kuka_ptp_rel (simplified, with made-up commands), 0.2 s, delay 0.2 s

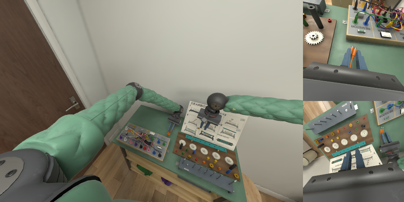R joints 95 45 -107 123 -96 77 -88, 631 -135 296, 1 0 -100, 23 97 0, 14. L joints 78 13 -124 62 127 -95 31, 718 70 39, -77 15 -62, 19 98 0, 16. Torso joints 897. Camera 148 28 827, 72 28 -63, 36 -93 -1

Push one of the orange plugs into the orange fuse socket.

R: PTP_REL {A1 -0.01, A2 0.02, A3 -0.01, A4 -0.03, A5 0.00, A6 -0.02, A7 -0.05}
L: PTP_REL {A1 -0.67, A2 -0.16, A3 -0.07, A4 -0.36, A5 -0.59, A6 0.19, A7 -0.33}
L: GRIP(15.3)
